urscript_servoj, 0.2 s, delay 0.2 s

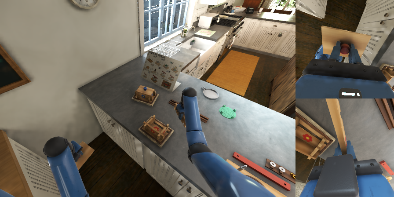R joints 2 34 75 0 -109 -18, 628 -236 131, 1 -1 -100, 28 -96 1, 16. L joints 30 -6 133 0 -114 -150, 361 378 144, 20 11 -97, 85 -51 11, 29. Torso joints 816. Base. Head 0 45. Camera 112 0 829, 71 0 -71, 0 -100 0
servoj([0.0350, 0.5971, 1.3087, -0.0062, -1.8998, -0.3211]) # right
rq_move(213) # right
servoj([0.5253, -0.1078, 2.3245, 0.0011, -1.9889, -2.6241]) # left
rq_move(177) # left
set_torso([0.816])
set_base([0.000, 0.000, 0.0000])
set_head([0.0012, 0.7848])

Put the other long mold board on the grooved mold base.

servoj([-0.1377, 0.5691, 1.3564, -0.0006, -1.9192, -0.5446]) # right
rq_move(255) # right
servoj([0.5261, -0.1080, 2.3261, 0.0021, -1.9897, -2.6245]) # left
rq_move(255) # left
set_base([0.000, 0.000, -0.0002])
